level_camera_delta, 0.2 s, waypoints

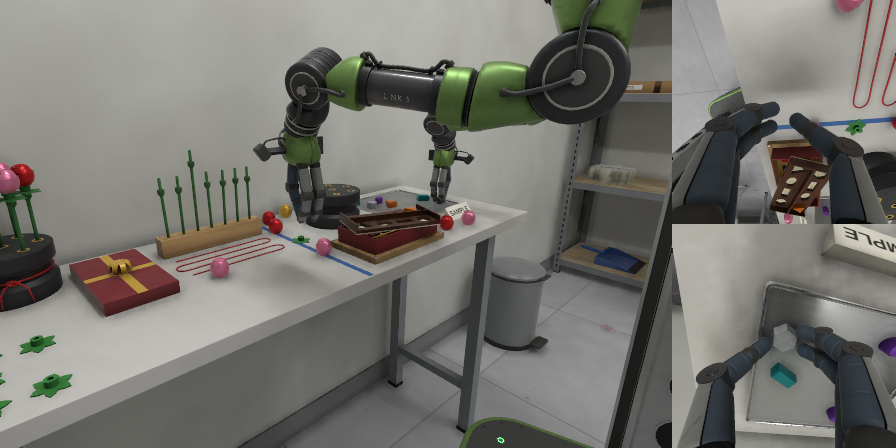R 312 306 1208, -2 100 -3, -50 -4 -86, 27, tips 0 -23 146, 12 22 146, -12 22 146. L -60 212 722, 2 100 -3, -50 4 87, 11, tips 0 15 145, 12 -13 146, -12 -14 147. Base. Camera 334, 0 31 95, 100 1 0

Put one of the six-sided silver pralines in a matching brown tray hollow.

R500504500500500500499t500500500i500500500m500500500 L500500500500500500501t500500500i500500500m500500500 B500500500
